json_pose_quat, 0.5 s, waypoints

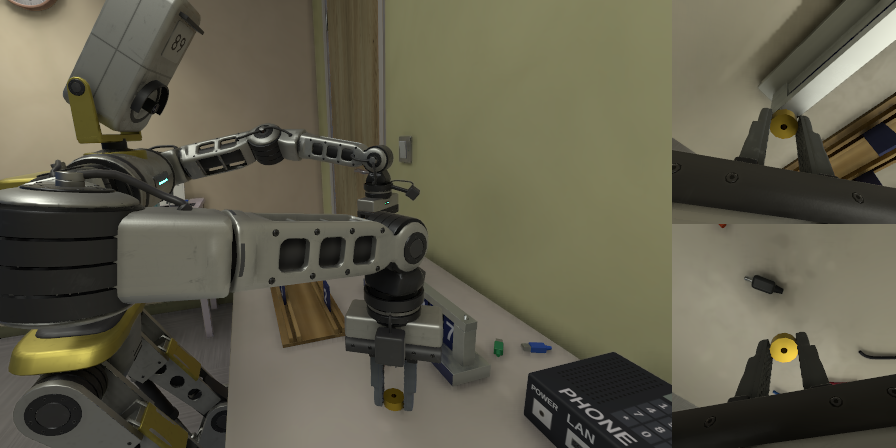R 430 -411 62, 0 0 -100, 86 -50 0, 26. L 574 6 118, 0 0 -100, -81 -58 0, 26. Base. Camera 278 -754 392, 23 94 -26, 97 -25 -4
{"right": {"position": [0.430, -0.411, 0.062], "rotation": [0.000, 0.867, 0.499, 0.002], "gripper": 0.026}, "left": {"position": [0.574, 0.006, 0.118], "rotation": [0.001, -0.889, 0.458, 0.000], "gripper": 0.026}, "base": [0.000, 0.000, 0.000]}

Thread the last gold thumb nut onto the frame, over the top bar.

{"right": {"position": [0.504, -0.380, 0.138], "rotation": [0.003, 0.605, 0.796, 0.001], "gripper": 0.000}, "left": {"position": [0.574, 0.006, 0.117], "gripper": 0.000}}
